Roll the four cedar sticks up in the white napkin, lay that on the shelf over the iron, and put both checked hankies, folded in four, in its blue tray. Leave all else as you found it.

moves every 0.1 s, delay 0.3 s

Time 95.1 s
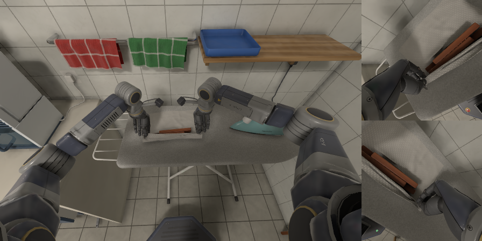C550 R522637351507586449488552585000t514546621i521551625m504552625r488547622l472549610e587576310 L458638346500586449500449414000t519453621i523442627m504452622r487452622l472450609e408596290

R500502508497500499500 L498502507497500501500
R500502507498500500500 L498502507497499501500
R501503507498500500500 L499503507498499500500
R501504507498499499500 L499504507498500500500
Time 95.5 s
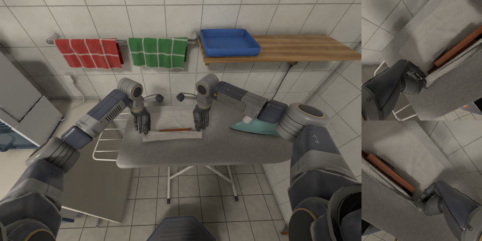C550 R521638355508582444488557581000t514546621i521551625m504552625r488547622l472549610e583576312 L458639350500583444500444417000t519453621i523442627m504452622r487452622l472450609e411593294

R500505507498499499500 L499504506498500500500
R500505507498500499500 L498505505498500500500
R501505505498500500500 L498505504498500500500
R501503502499500500500 L499503502
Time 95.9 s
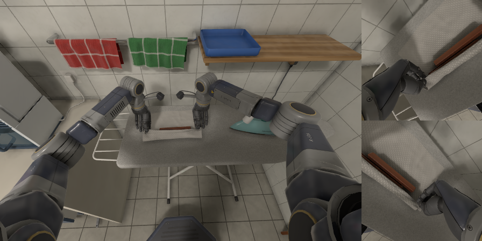C550 R521640359509580441488560579000t514546621i521551625m504552625r488547622l472549610e579576314 L458640354500580440501440420000t519453621i524442627m504452622r487452622l472450609e415591297

R501501500
hold
hold
hold
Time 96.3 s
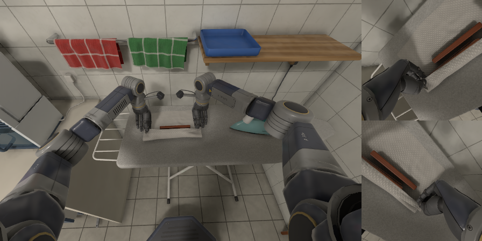C550 R521642361509579439488562578000t514546621i521551625m504552625r488547622l472549610e575576315 L458642355501579438500438421000t519453621i524442627m504452622r487452622l472450609e417590299

hold
hold
hold
hold
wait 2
